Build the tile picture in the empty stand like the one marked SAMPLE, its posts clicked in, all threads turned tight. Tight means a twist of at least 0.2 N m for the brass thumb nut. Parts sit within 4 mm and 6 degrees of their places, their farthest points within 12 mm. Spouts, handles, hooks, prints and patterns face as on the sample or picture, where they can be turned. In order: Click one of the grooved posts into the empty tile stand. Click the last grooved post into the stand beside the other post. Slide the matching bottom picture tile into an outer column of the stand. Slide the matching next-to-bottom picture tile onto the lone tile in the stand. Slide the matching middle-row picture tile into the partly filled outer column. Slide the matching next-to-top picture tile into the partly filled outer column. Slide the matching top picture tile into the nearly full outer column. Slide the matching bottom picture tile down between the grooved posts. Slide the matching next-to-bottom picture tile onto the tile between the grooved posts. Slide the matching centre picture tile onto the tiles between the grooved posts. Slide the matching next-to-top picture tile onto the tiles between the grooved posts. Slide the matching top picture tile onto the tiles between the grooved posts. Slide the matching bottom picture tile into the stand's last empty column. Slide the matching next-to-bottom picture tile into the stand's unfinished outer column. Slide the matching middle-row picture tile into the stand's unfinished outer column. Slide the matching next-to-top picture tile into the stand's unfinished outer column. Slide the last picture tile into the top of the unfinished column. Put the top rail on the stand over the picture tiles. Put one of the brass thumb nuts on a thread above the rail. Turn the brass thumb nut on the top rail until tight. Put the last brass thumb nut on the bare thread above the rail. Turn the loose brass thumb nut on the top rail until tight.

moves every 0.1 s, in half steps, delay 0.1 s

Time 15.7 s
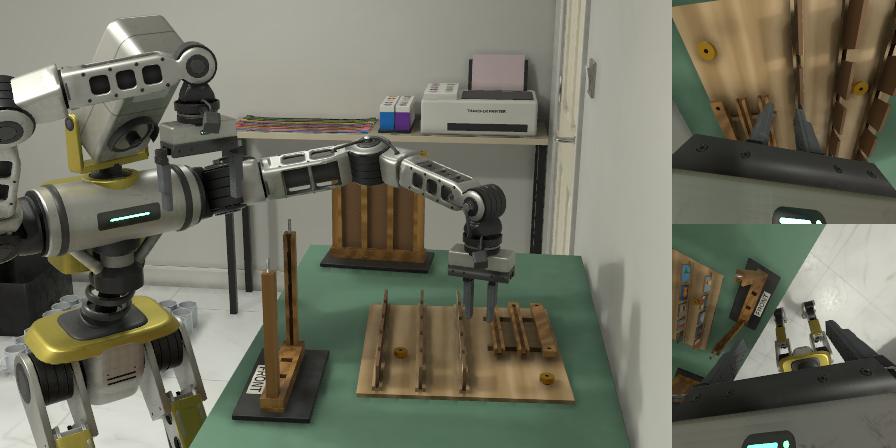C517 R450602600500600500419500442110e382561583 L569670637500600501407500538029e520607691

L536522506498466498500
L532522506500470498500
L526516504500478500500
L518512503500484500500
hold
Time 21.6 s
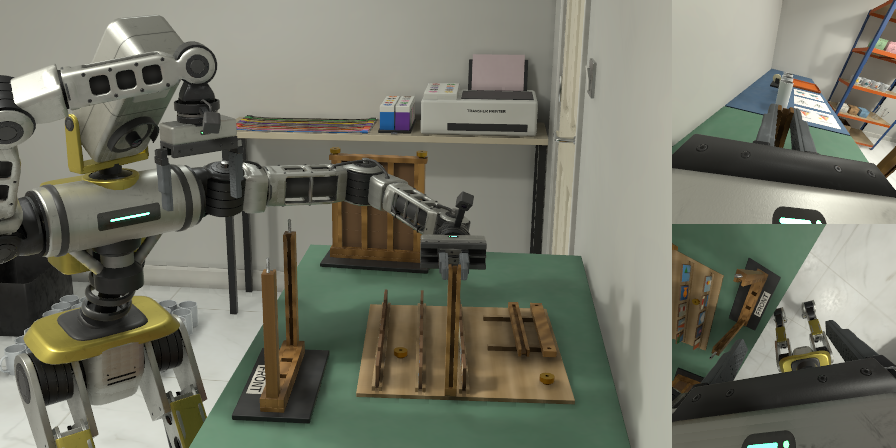C517 R450602600500600500419500442110e382561583 L551633597491501400400500509019e517624712

L500518500
L500520500502500500500
L500516500506500500509
L498510500514500499500
L498506500522500499500
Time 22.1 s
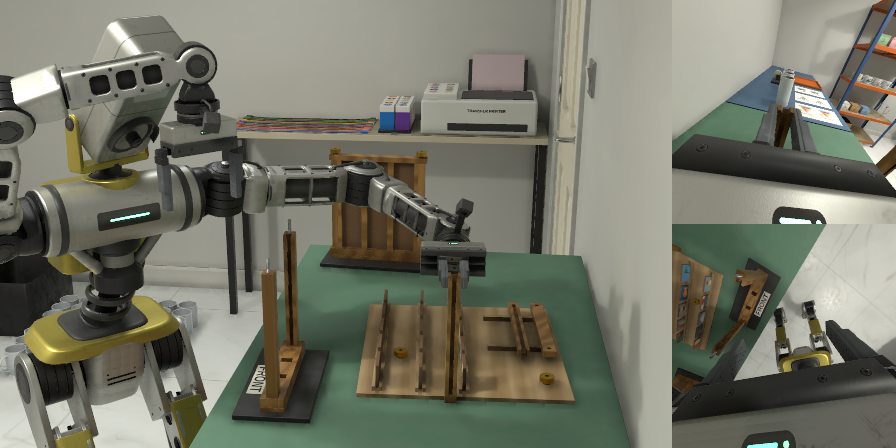C517 R450602600500600500419500442110e382561583 L551637597491504400400500509020e517625712

L500504500530500496509
L500504500534500496500
Re498500500 L500506500536500498500e503468488
L500506502538500498500
L500506502538500498500
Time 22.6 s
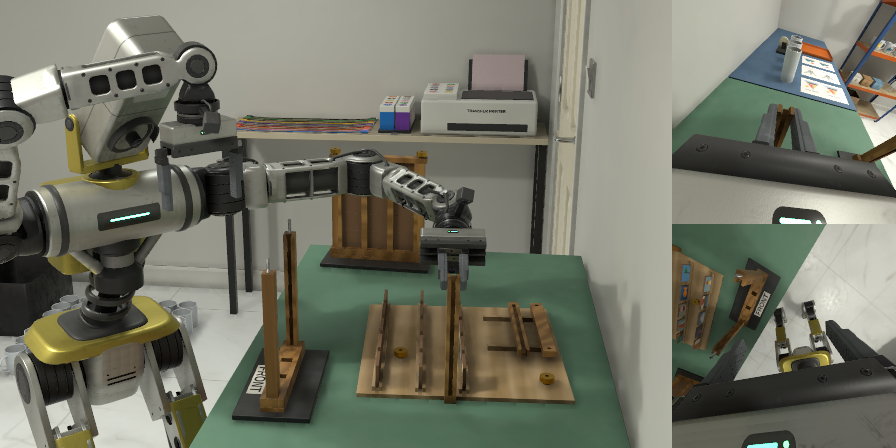C517 R450602600500600500419500442110e382561583 L550638597491533406400500509020e517619711

L502506502538500496500
L502506502538500496500
L502506502538500496500
L500506502538498496500
L500506502538498496500
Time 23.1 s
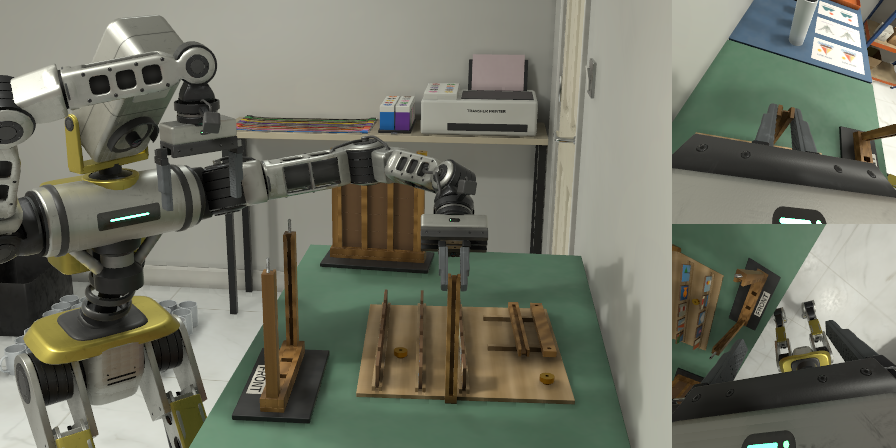C517 R450602600500600500419500442110e382561583 L551639598493564423400500510020e519611703

L500506504538500498500
L500506504538500498500
L500506502538500498500
L500504502538500498500
L500504504536500496500
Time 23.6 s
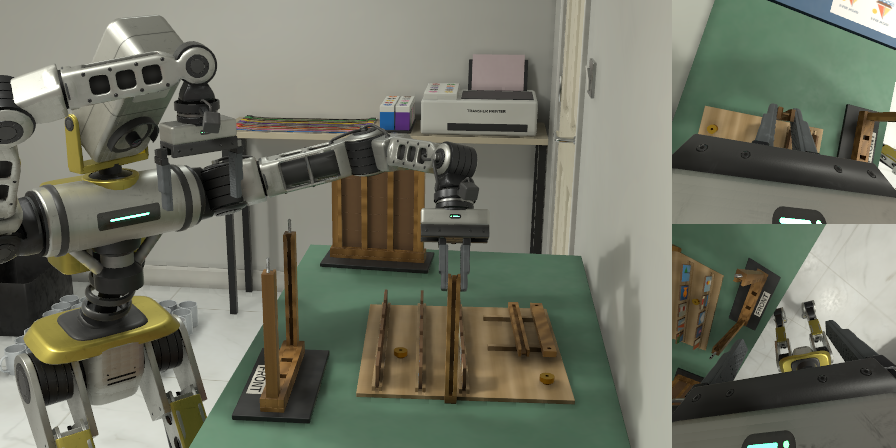C517 R450602600500600500419500442110e382561583 L551640599495587450400500509020e519603690

L500504504536500496500
L500504504538500496500
L500504502538500496500
L500504504536500496500
L500504504532500498500
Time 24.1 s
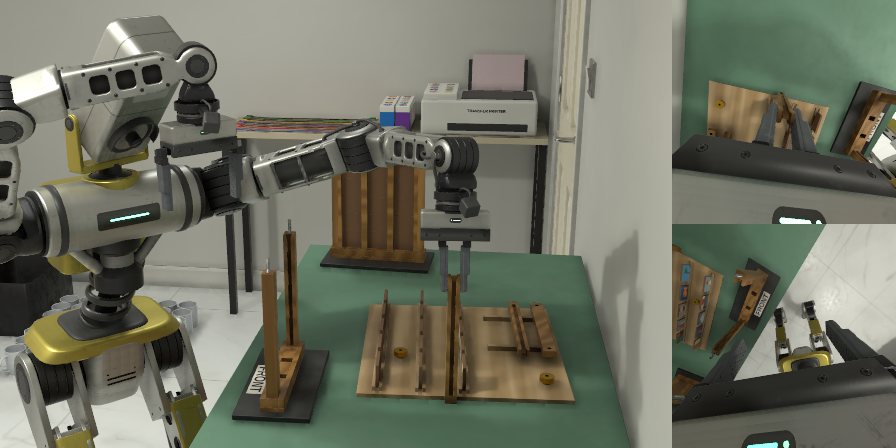C517 R450602600500600500419500442110e382561583 L551641600499598483400500509020e516597673

L500504504526500498500
L500504502518502499500
L500502502510500499500
hold
hold
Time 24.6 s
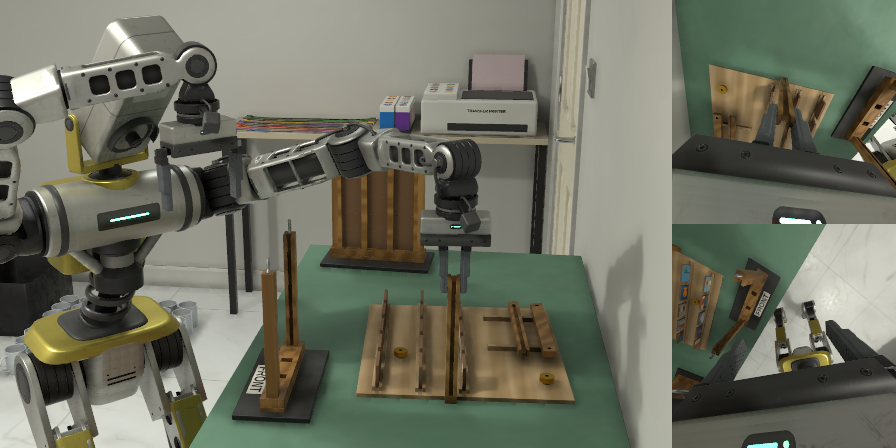C517 R450602600500600500419500442110e382561583 L551641600500600500400500509020e512596661

L500502498498500500490
L500498498
L500480500
L496458500
L474440508500502500500e489464513
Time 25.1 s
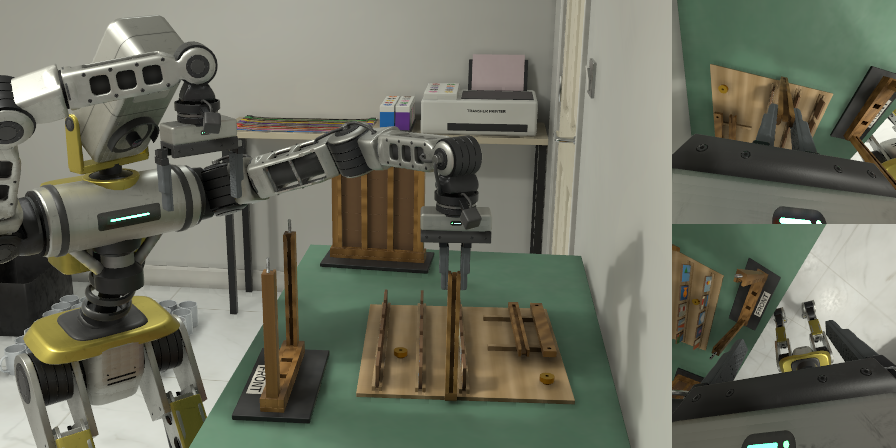C517 R451602600500600500419500442110e381561583 L551638600500600500400500509020e512595660

L453432517
L436432526498500500500
L424442531
L412466534498502502500
L404490534
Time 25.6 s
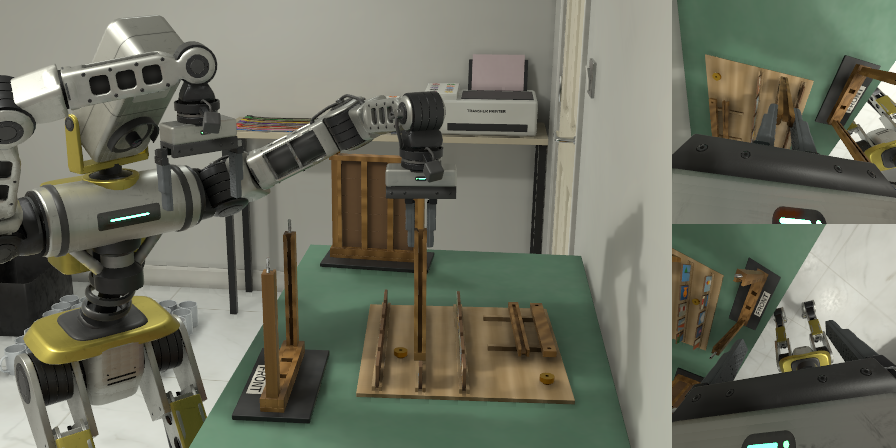C517 R450602600500600500419500442110e382561583 L535622606501600498400501510019e511585671

L402506536
L402514536498500502500
L402518536e501500550
L402518536e499498542
L402518536498502502500e498498534
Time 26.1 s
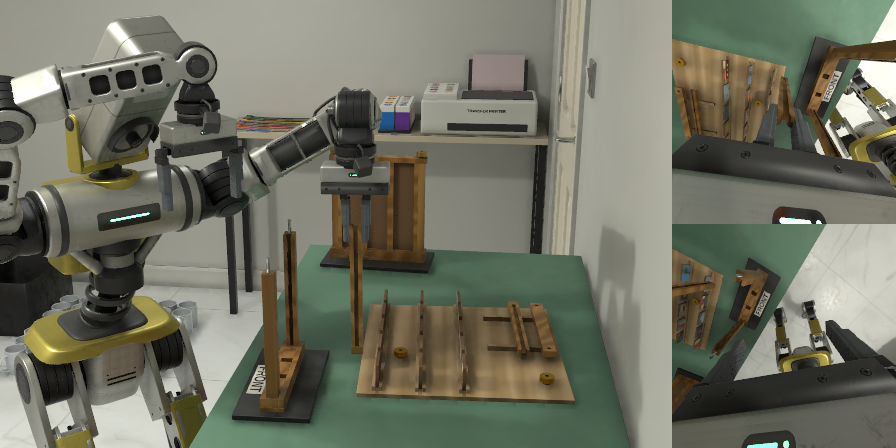C517 R450602600500600500419500442110e382561583 L509624616500600497401500510019e512584687

L404518536
L408518534
L418516529
L435512522498500502500
L455508517
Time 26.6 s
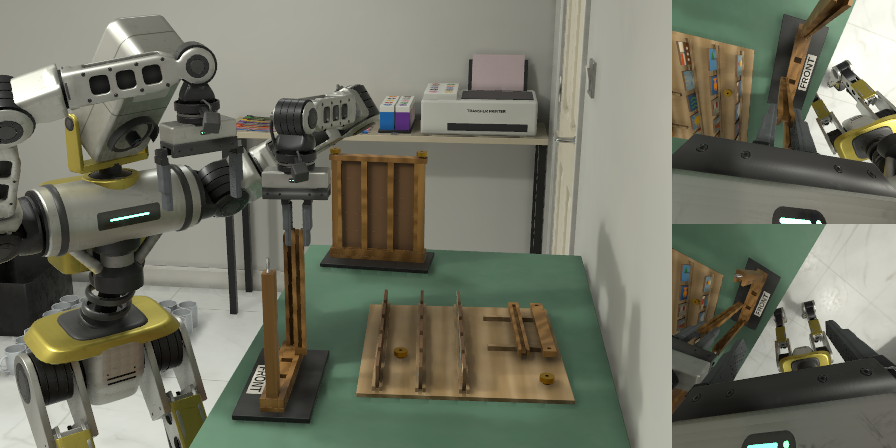C517 R450602600500600500419500442110e382561583 L485629625500600496401500511019e511583694

L476504507
hold
L500500500
hold
hold
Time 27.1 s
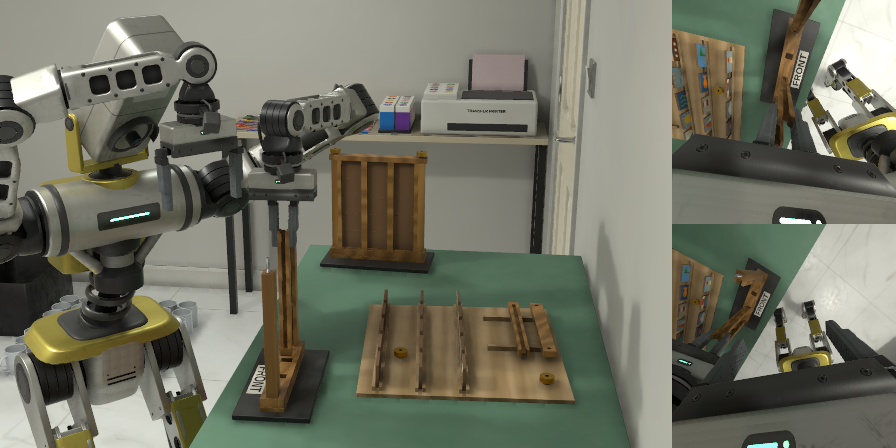C517 R450602600500600500419500442110e381561583 L480629627499600495401500511019e511583694

hold
L500506500
L500510500
L500512500
L500510500
L500508500
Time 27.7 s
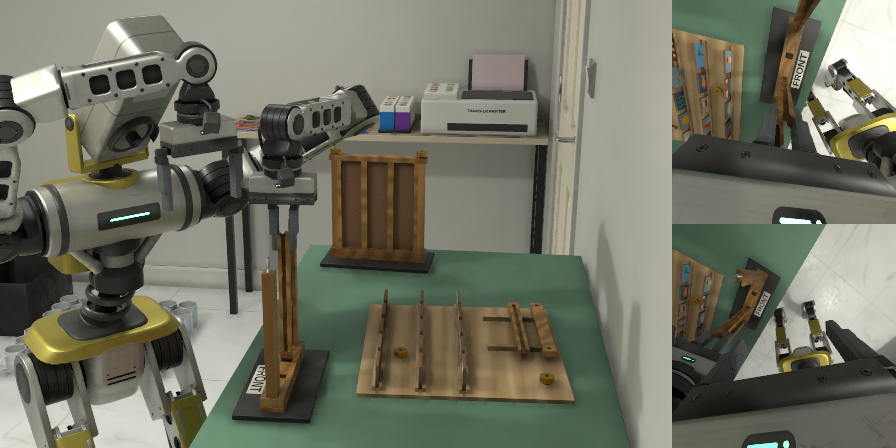C517 R450602600500600500419500442110e381561583 L480632627499600495401500511019e511583694

L500508498502500500500
L498510494504500498500e495490490
L498510492504502498500
hold
L500502498502500500500
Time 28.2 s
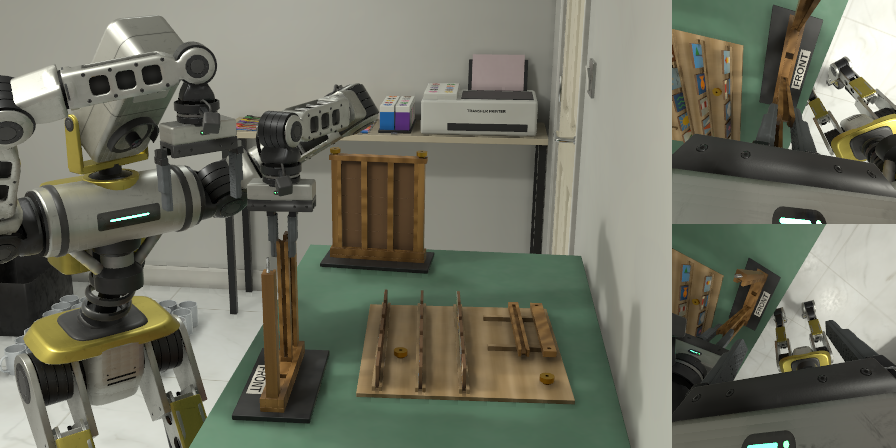C517 R450602600500600500419500442110e381561583 L480634626500600497401500512019e511582692

hold
hold
L500506500
L500514500
L500520500
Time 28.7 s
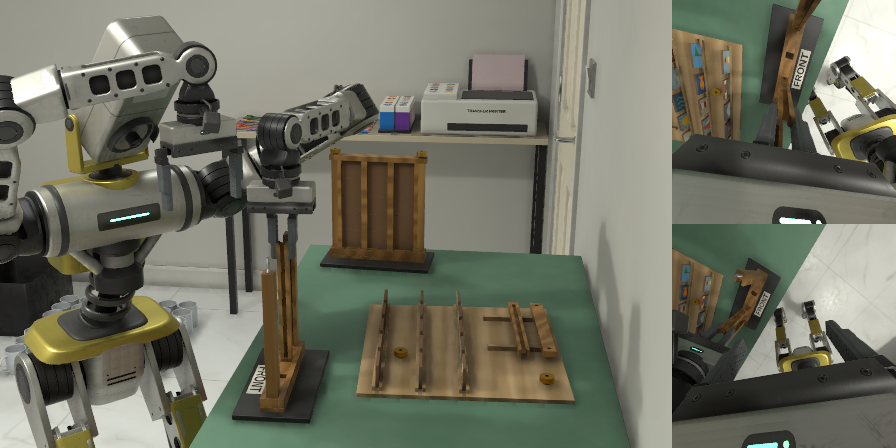C517 R450602600500600500419500442110e382561583 L480635625500600498401500512019e511582692

L500520500
L502526500
L500530500
L500532500
hold
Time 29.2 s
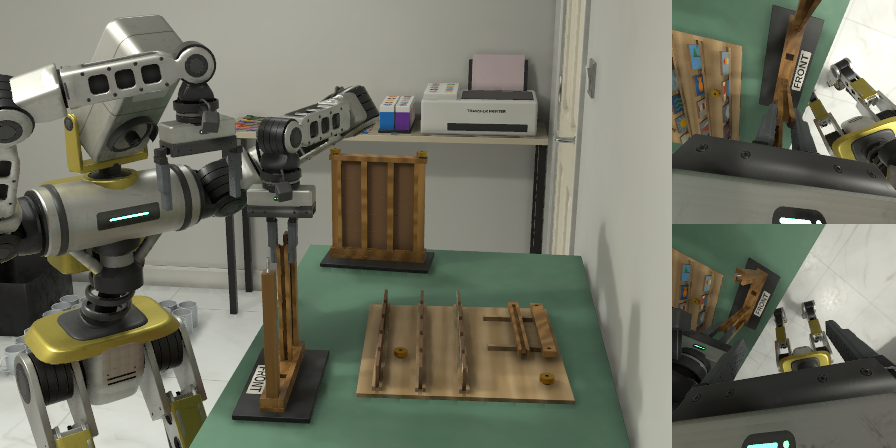C517 R450602600500600500419500442110e382561583 L480637625500600496401501512020e512583692

hold
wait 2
L500518502
L500510502
L500504502
L500498502
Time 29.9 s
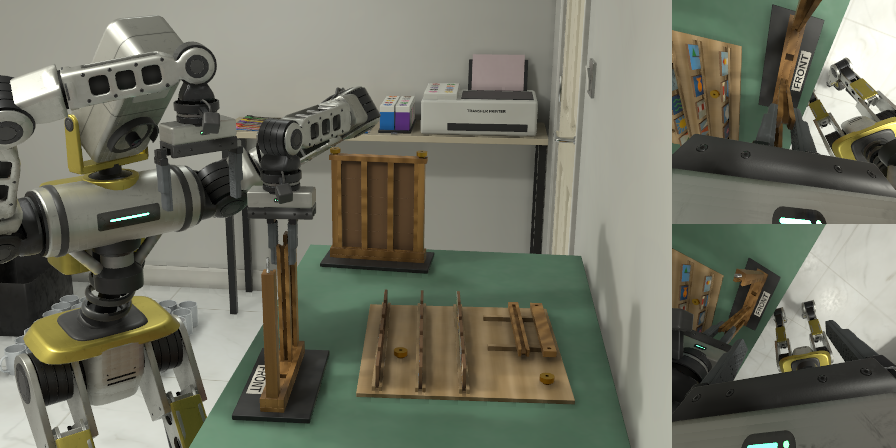C517 R450602600500600500419500442110e381561583 L480637625500600496401500512019e512584692

hold
hold
hold
L500498500502500500517
hold
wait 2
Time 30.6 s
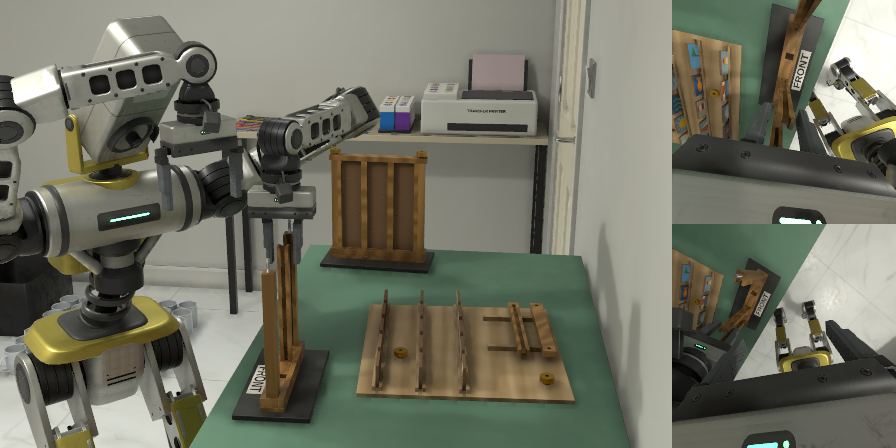C517 R450602600500600500419500442110e382561583 L480637625500600497401500512036e512584692

L500488502
L500468502
L512448501500500500493e491484509
L534436504500500498500e491486517
L563440508e497500520
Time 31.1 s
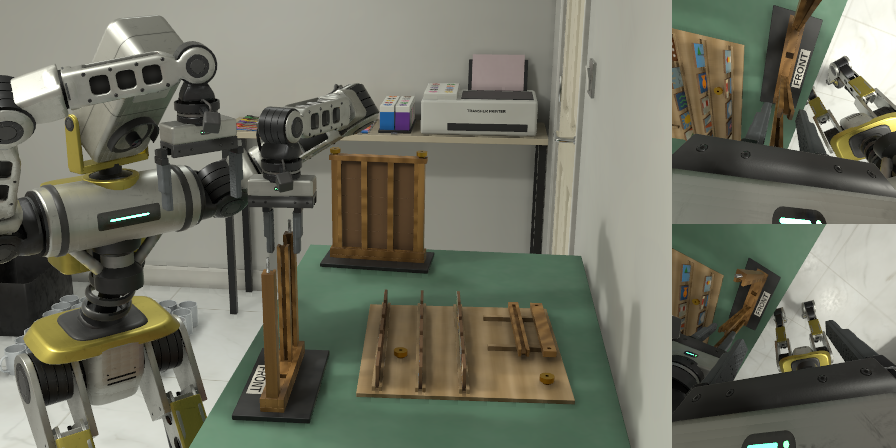C517 R450602600500600500419500442110e382561583 L481630626500600498401500512029e511582692

L585450511500500498500e503512522
L597474510502498496500e507518520
L603498512e511524519
L601524512500500496500
L595546510500500496500
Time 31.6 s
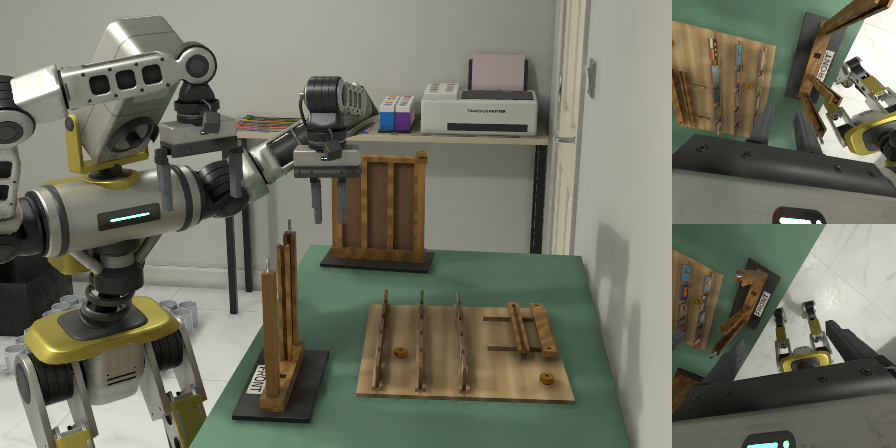C517 R450602600500600500419500442110e381561583 L500620628502600498401502511029e512585698

L591560508500500496500
L589562508502500496500
L587562509500498496500
L587560509500498496500
L587560511500500496500e506520502
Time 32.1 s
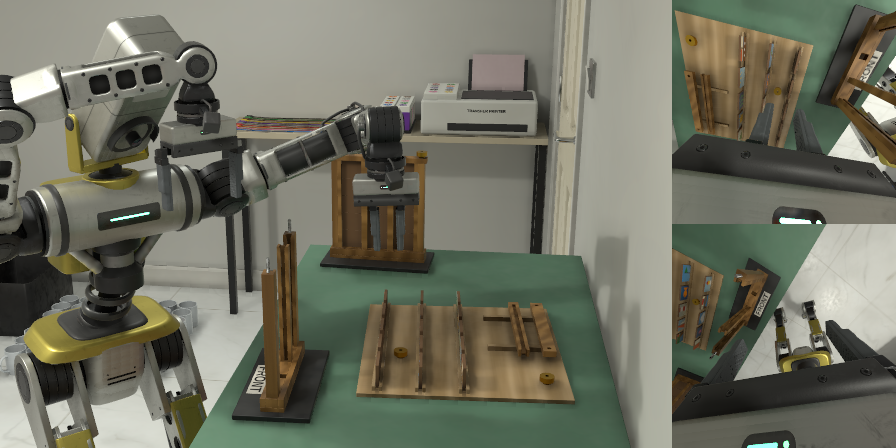C517 R450602600500600500419500442110e381561583 L528635631505600498401505511029e516595702

L587562509500500496500
L589560508500500494500
L589560508
L587560509500498496500
L587560509500498496500
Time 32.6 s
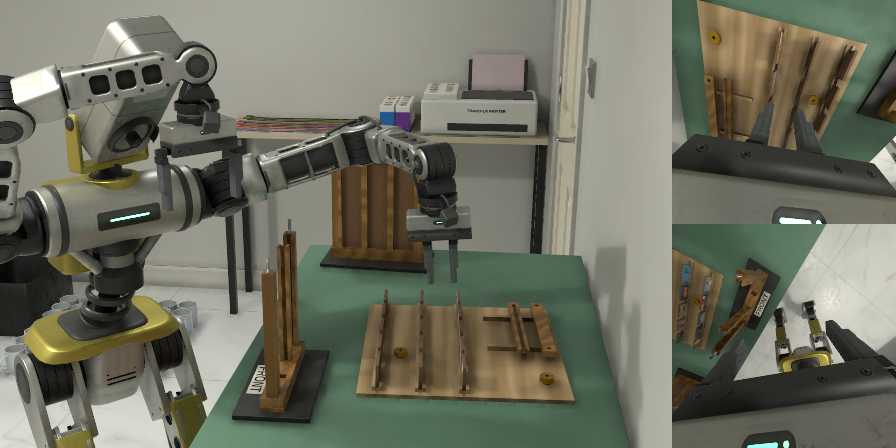C517 R450602600500600500419500442110e381561583 L552652634508600499401508511029e518601700

L587560507500500496500
L587560507500500496500
L585558507500500496500
L578554505500500496500
L566546502498500496500
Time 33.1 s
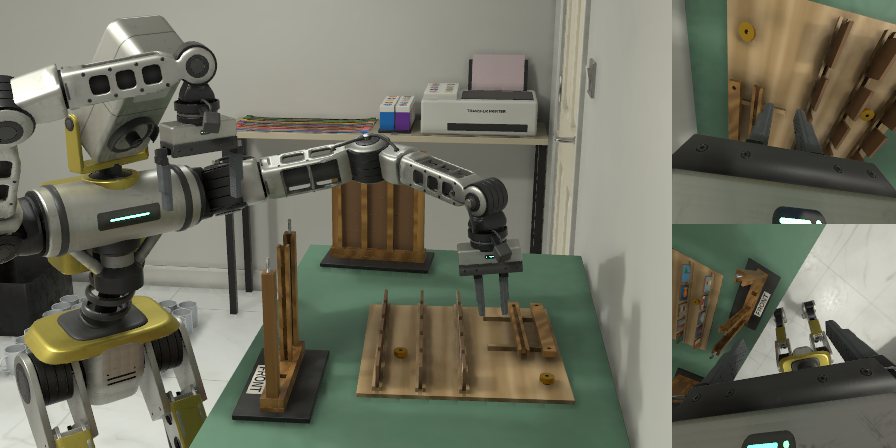C517 R450602600500600500419500442110e381561583 L576668637510599500401510510029e520607688

L548534501
L528520500
L512508497500500498500
hold
hold
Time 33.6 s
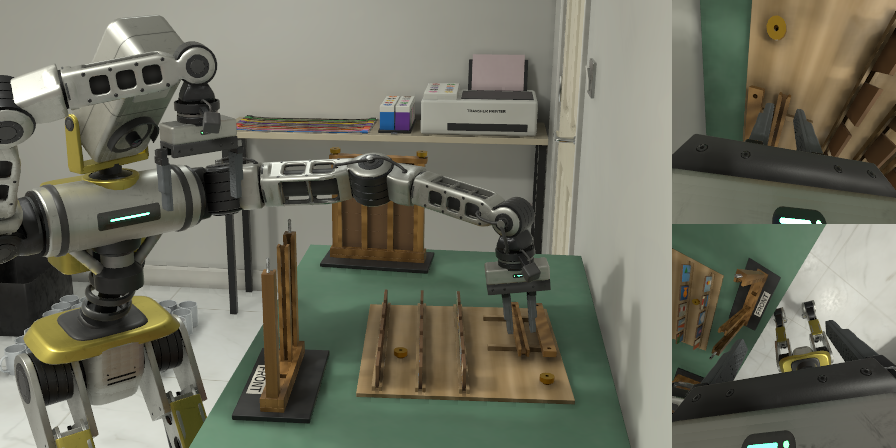C517 R450602600500600500419500442110e381561583 L587676638512599499401512510029e521614677

hold
L500500500
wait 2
L502516500
L504532502500498500500
L506540502
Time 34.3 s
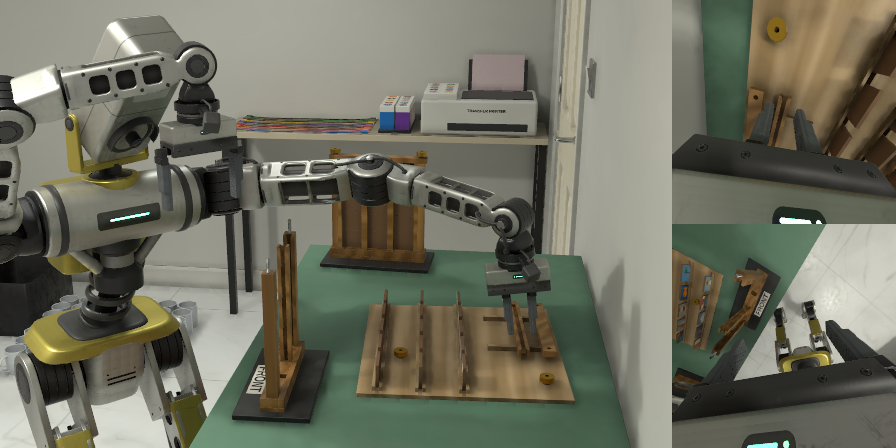C517 R450602600500600500419500442110e381561583 L587676637513599499401513510029e521614677

L506540502
L504536500
L504530500
L502518500
hold
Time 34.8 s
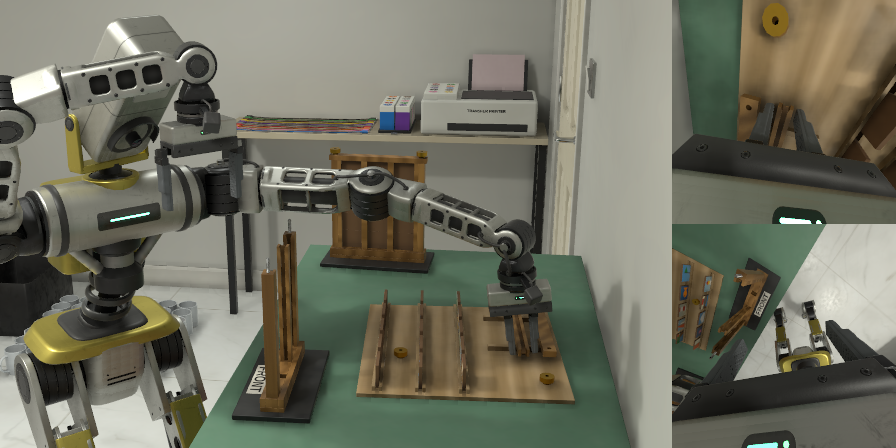C517 R450602600500600500419500442110e381561583 L589687638512599499401512509029e520620673

hold
L500498500500500500471
hold
hold
hold
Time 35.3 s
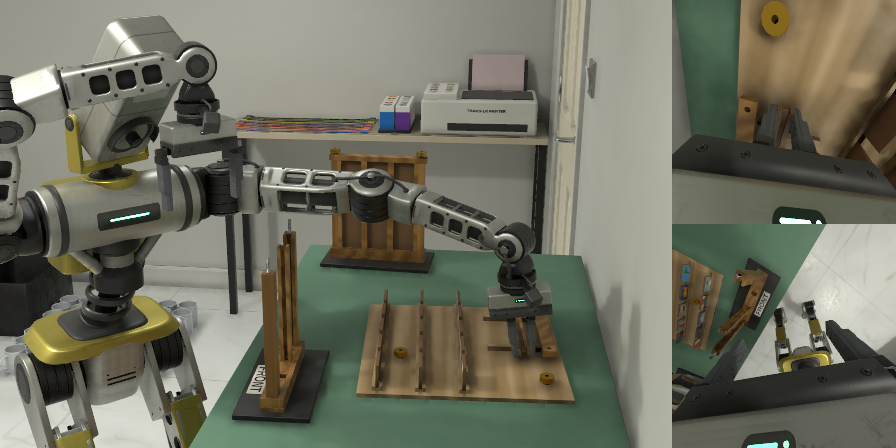C517 R450602600500600500419500442110e381561583 L589688638512599499401512509019e520621673

hold
hold
L500478500
L500454500
L500426500494500500500
L498410500486502503500
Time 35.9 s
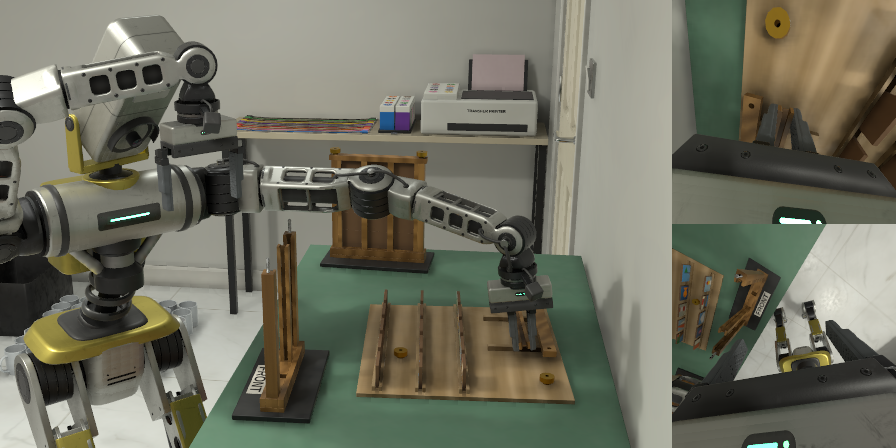C517 R450602600500600500419500442110e381561583 L589683638513599499401513509019e520618674

L494398498476502506500
L487398489470502506500
L476410463466502506500
L464424438464502506500
L457432429464502506500
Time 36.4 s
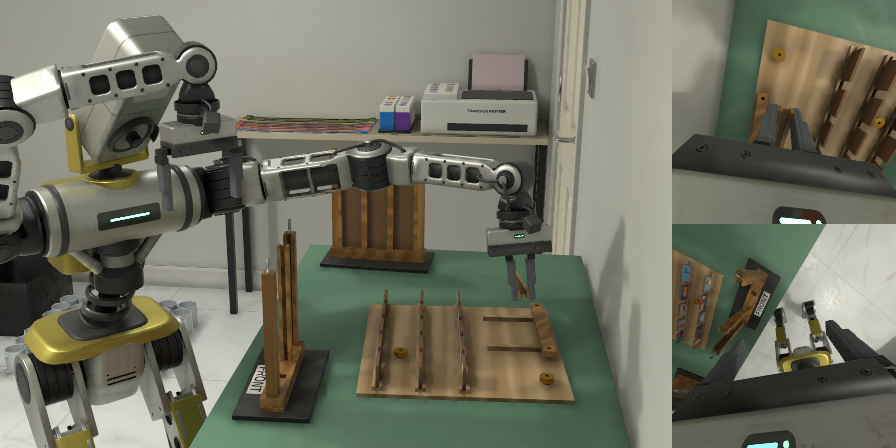C517 R450602600500600500419500442110e382561583 L586657634508597476401511508019e520608686

L458438433464502504500
L458442439464502504500
L460444442462504506500
L461446446462504506500
L461450450464502506500
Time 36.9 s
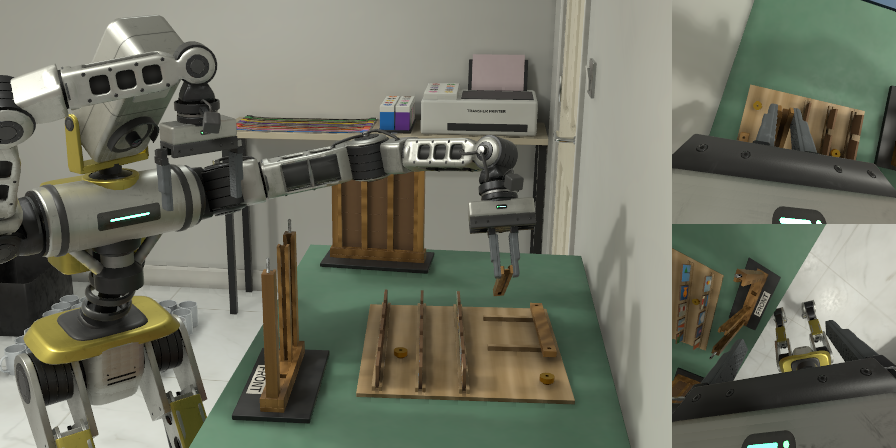C517 R450602600500600500419500442110e382561583 L576642618504585448401509507019e520607694

L461452454464502506500
L463454458464502506500e496508528
L463458460464504506500e494508528
L464462464462504506500
L466468468462502506500
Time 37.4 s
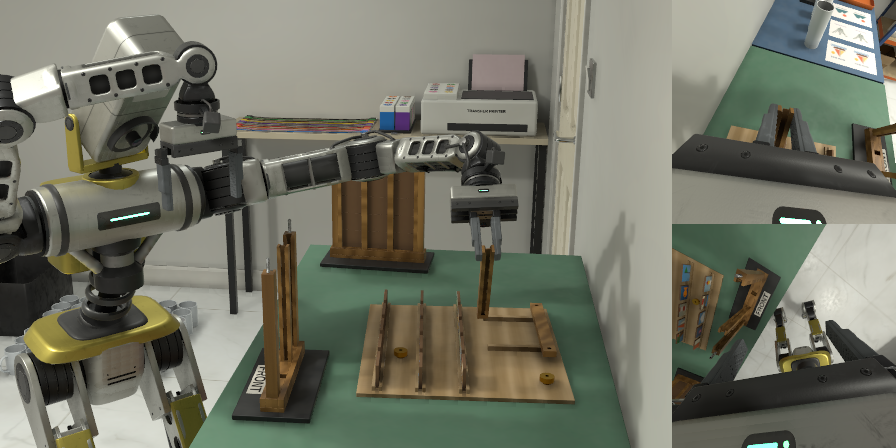C517 R450602600500600500419500442110e381561583 L564627604497560420400505507019e519609701

L466472470464502506500
L466474472464504504500
L466480474464504504500
L466496476464502506500
L471516480464502506500
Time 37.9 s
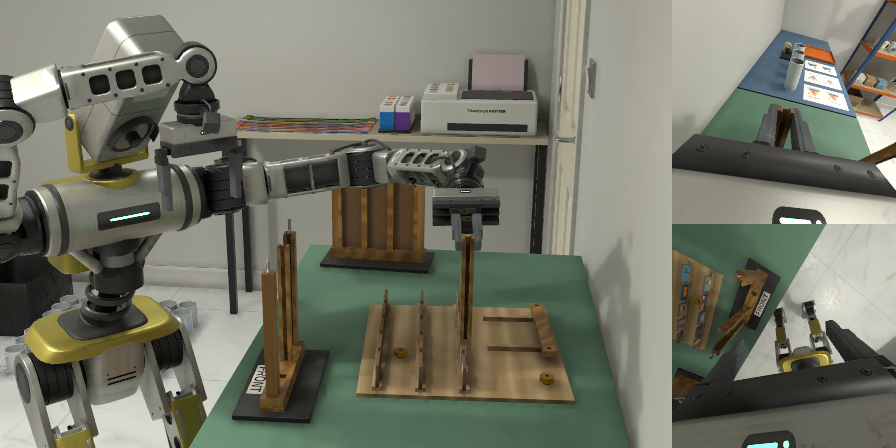C517 R450602600500600500419500442110e381561583 L556620596493533406400503508019e518615707

L480538493468502506500
L489552509472502504500
L497550518480500503500
L501540518488500501500
L501520510
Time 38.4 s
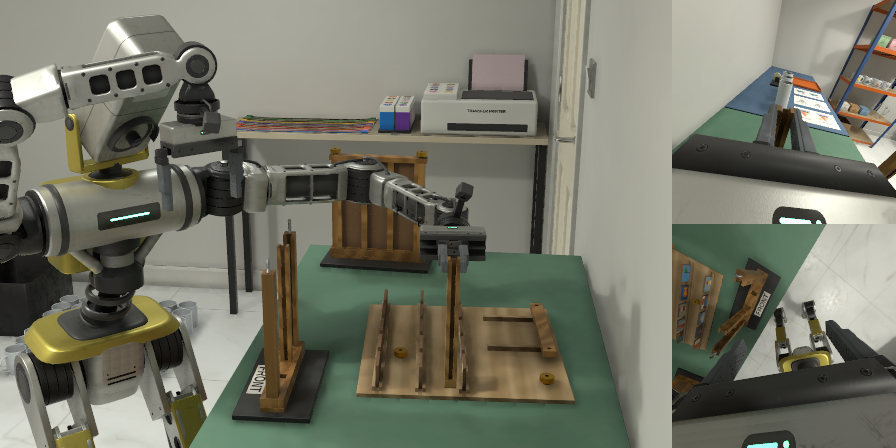C517 R450602600500600500419500442110e381561583 L550630595491503400400500509019e517624711

hold
L500500500
hold
hold
L498510498500500502509
L498520496
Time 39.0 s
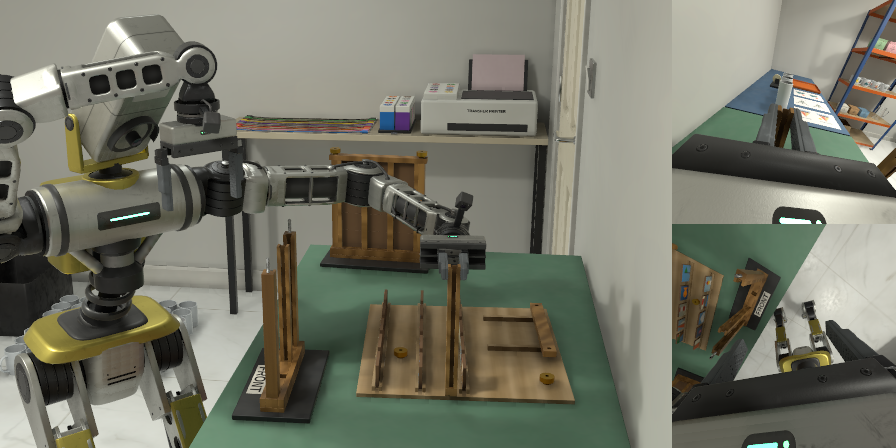C517 R450602600500600500419500442110e381561583 L550632596491500400400500509019e517625712

L500520496502500500500
L500514498504500498509
L500510500512502499500
L500506500522502499500
L500506500530500496509
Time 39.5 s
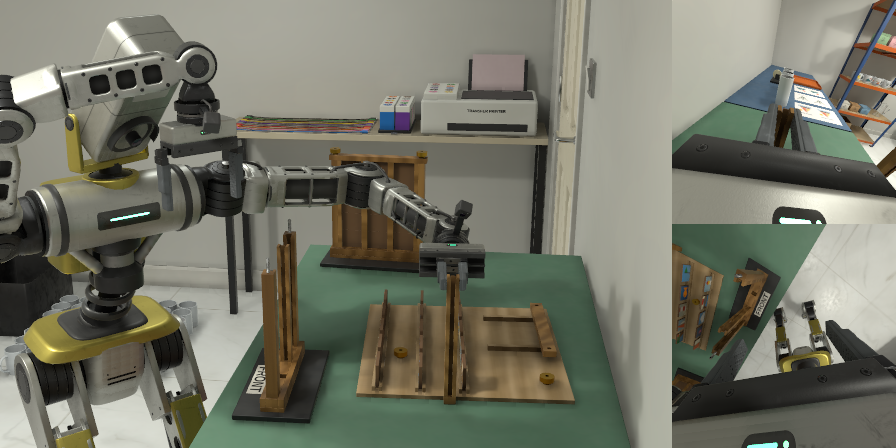C517 R450602600500600500419500442110e381561583 L550637596490505401400500510020e517625711

L500506502534498496500
L500506502538500496500
L500506502538500498500
L500508502538500498500
L500508502538500496500e506470474
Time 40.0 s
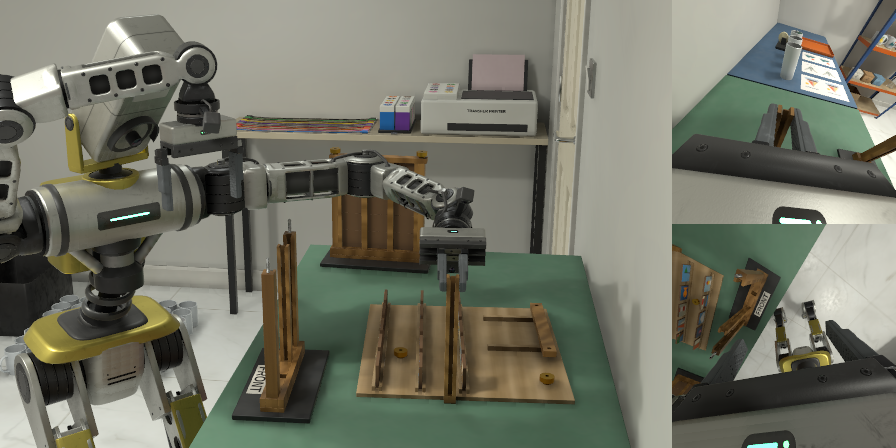C517 R450602600500600500419500442110e381561583 L550638596490532406401500510020e518619709

L502508502538498496500e506464470
L502506502538498496500
L502506502538500496500
L500506502538500498500
L500506504538500498500
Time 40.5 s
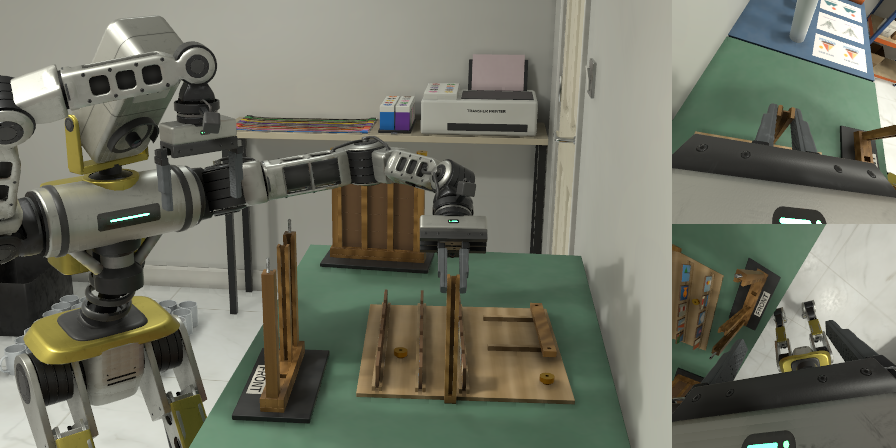C517 R450602600500600500419500442110e382561583 L550640597493566425400500510020e519610701

L500506504538500496500
L500506502538500496500
L500506502538500496500
L500506504538500496500
L500504506538500496500
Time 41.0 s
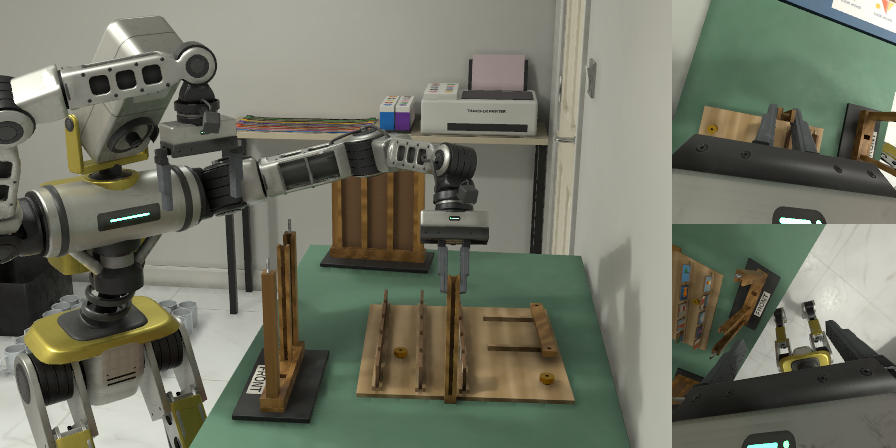C517 R450602600500600500419500442110e382561583 L550641597496588453400500510020e519602687

L500504504538500496500
L500504504538500496500
L500506504536500498500
L500506504534500498500
L500504502526500498500
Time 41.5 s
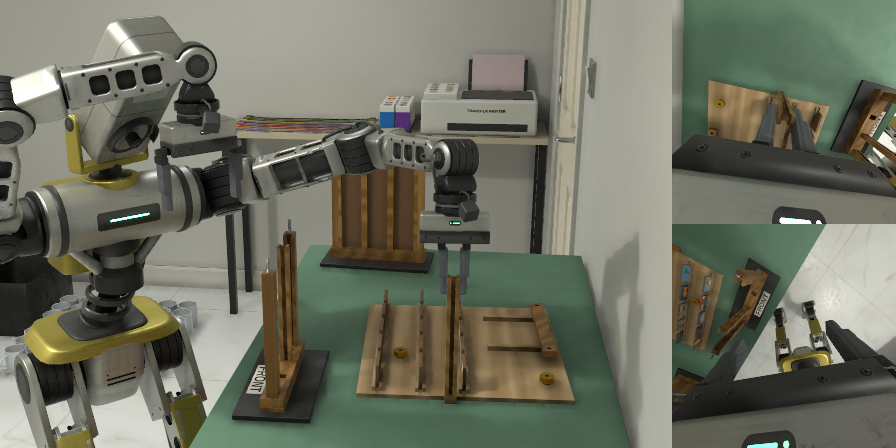C517 R450602600500600500419500442110e382561583 L551641599499599486400500509020e515597669

L500502502518500499500
hold
hold
hold
L500502500500500500490
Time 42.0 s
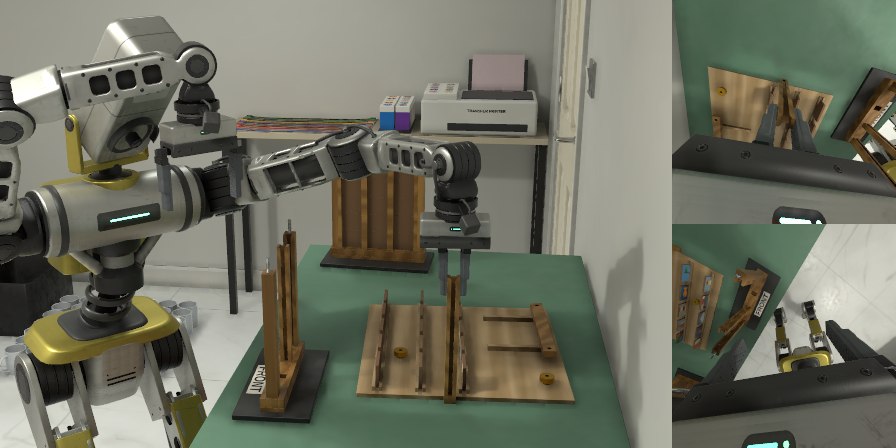C517 R450602600500600500419500442110e382561583 L550642599500600500400500509020e512596660

L500498500
L498480500
L490460501
L456460505
L423474511498502500500
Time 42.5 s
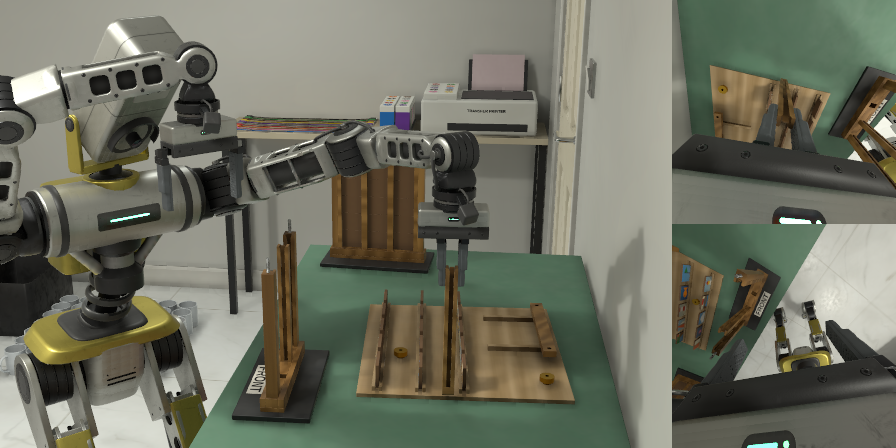C517 R450602600500600500419500442110e382561583 L549637600500600500400500509019e512595660

L403486518496502500500
L395490517e506478564
L391492517496500502500e501480550
L391494517496500502500e499484540
L391494517496502502500
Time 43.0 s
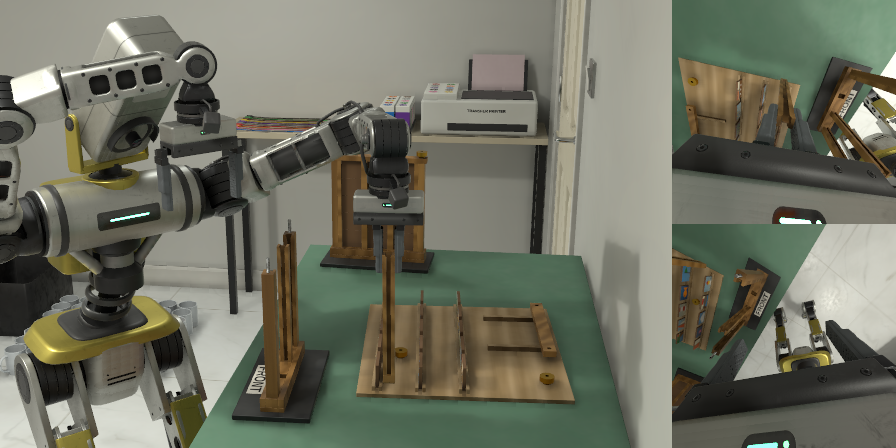C517 R450602600500600500419500442110e382561583 L524633603500600497401501510019e514588675

L391492515496502502500
L391492517
L393492517496500502500
L399494514
L407494514496500500500e486476497
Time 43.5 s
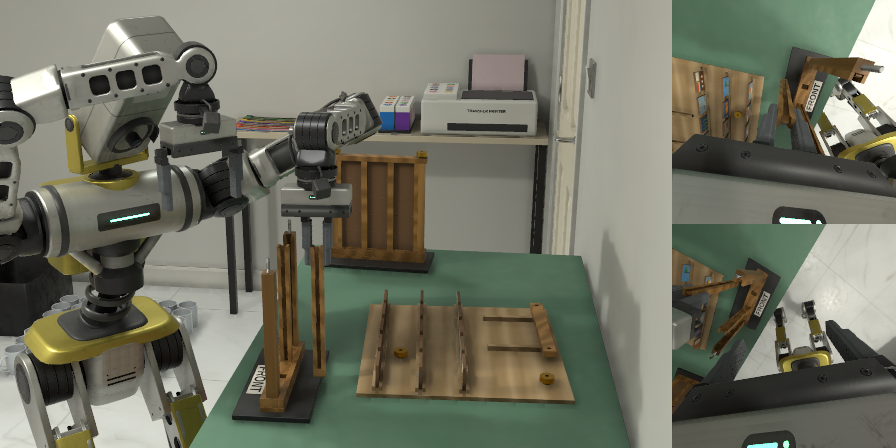C517 R450602600500600500419500442110e382561583 L493631608500600493401500511019e512585681

L427496511e488478497
L450496507498502502500e492486497
L476498504
L492500501
hold
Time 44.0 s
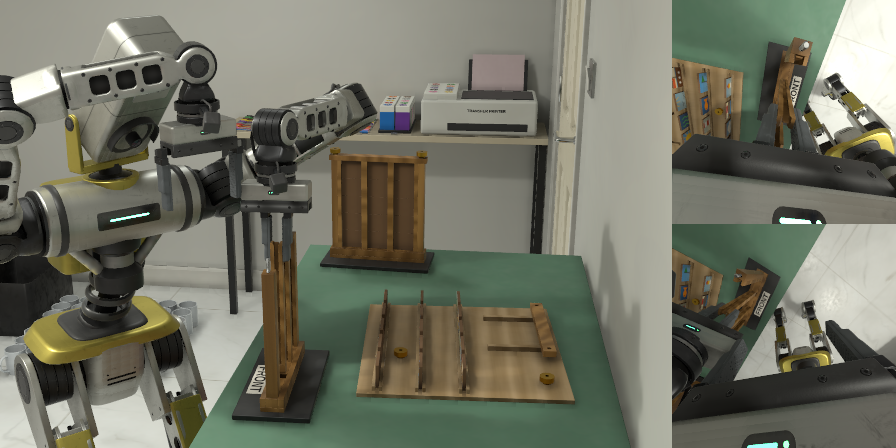C517 R450602600500600500419500442110e382561583 L479630610499600491401500512019e510580680

hold
hold
L498500500502500498500
L498498500504498498500
L496498500506498498500
L496498498506500498500
